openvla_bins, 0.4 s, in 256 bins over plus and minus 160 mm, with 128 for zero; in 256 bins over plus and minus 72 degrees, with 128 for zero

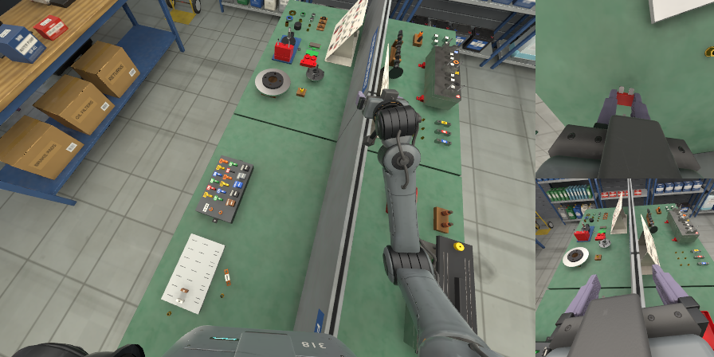R 343 -252 594, 23 -61 76, 97 17 -17, 94. L -227 656 737, 0 36 93, 71 -66 25, 28. Base. Camera 973, 0 -36 -93

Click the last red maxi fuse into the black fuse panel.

128 128 128 128 128 128 255 125 119 130 128 145 173 0 128 128 128
